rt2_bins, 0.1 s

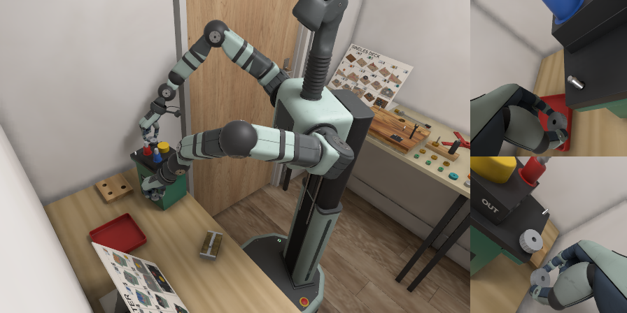R 574 -267 188, 0 0 -100, 91 41 0, 12, tips 13 22 104, 13 56 105, 6 37 53, -8 35 48. L 574 23 153, 0 0 -100, -95 31 0, 12, tips 13 -21 104, 13 -55 105, 6 -37 53, -9 -34 48. Base. Camera 522 793 974, -21 -73 -65, -97 23 6

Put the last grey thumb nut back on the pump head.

0 132 134 141 128 128 142 255 128 128 128 128 128 128 128 129 127 128 129 127 125 125 142 128 128 138 255 128 128 128 128 128 128 128 128 128 128 128 128 128 128 128
